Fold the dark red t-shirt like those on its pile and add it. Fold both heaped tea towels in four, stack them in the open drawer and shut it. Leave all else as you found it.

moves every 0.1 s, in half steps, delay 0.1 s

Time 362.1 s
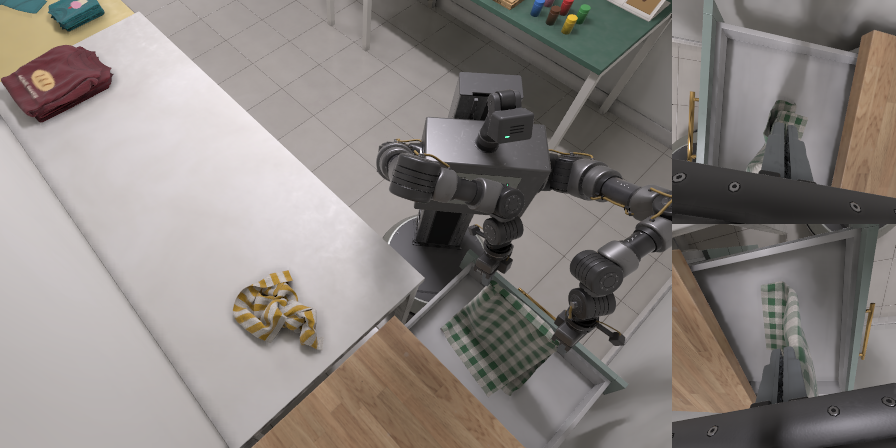C561 R594809367502596473570518569002e535720395 L635810319502596473420486442003e683730373

R532532530505498497500 L535534529505502497500
R532534530507498498500 L535536529505500497500
R532536532507498498500 L535536529508500496500
R530536529507500498500e534516488 L533534528508500496500
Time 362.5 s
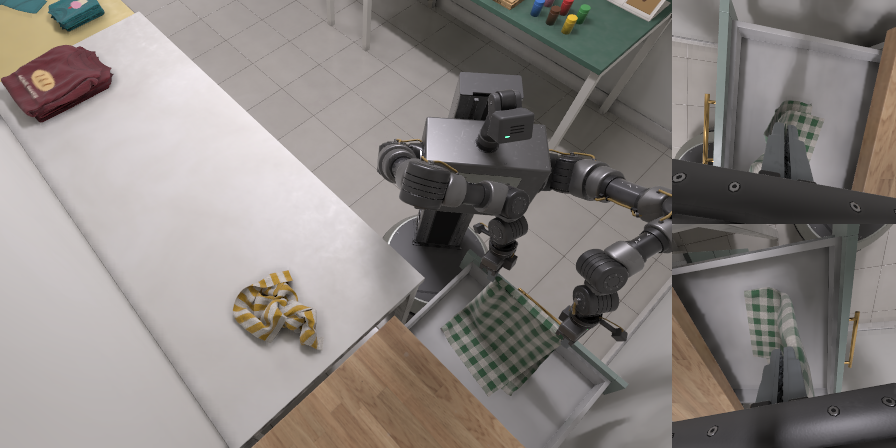C561 R599815372503597476569515571002e539722393 L641816324503597476419488442003e688732373

R532536530507500498500e533518490 L532536530507500498500
R531534527507500498500e529520489 L531536527505500497500
R528534529508500496500e526522486 L531536527506500496500
R527532526506500496500 L530532525506500496500
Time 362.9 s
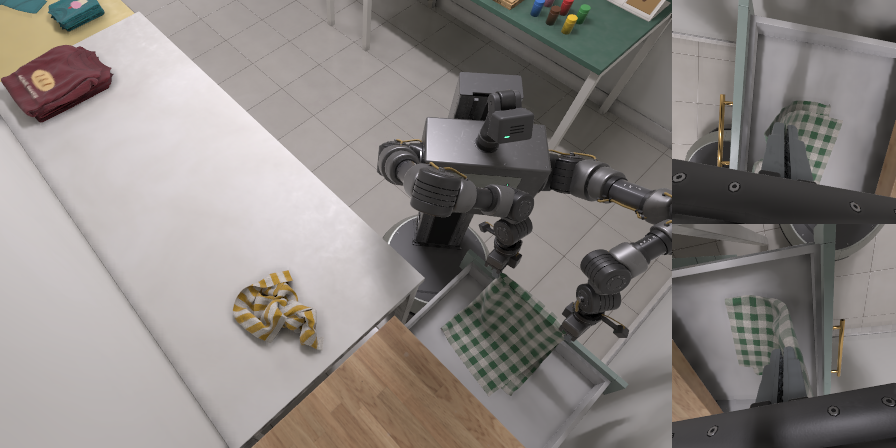C561 R607823378505598481569510571002e547727390 L648824330505598481419493442003e695736373

R525530525506500496500 L528530524506498494500
R525528525506498494500 L528528524506498494500
R525526525506498494500 L526526523506500494500
R522524522506498494500 L523524520506500494500
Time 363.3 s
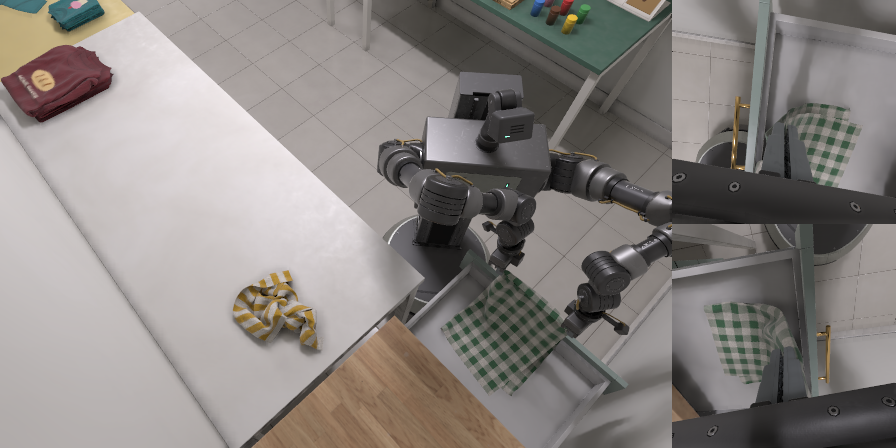C561 R612829383509598485569505572002e551732387 L654829335509598485419498441003e698739373

R519520519504500495500 L520520517504500493500
R511512512503500497500 L513512511
R504504506
R500498500501500498500
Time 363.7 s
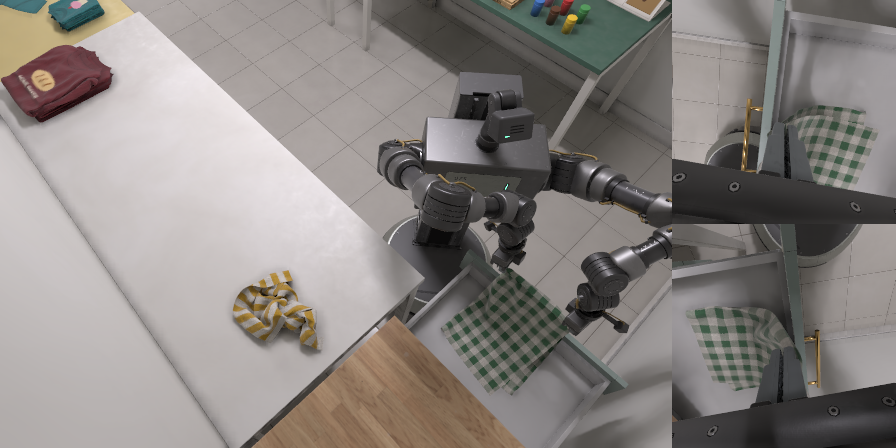C561 R614832386511599487569502572002e552734385 L657832337511598487419501441003e699740372

R500498500
hold
hold
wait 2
R498500499 L505498504
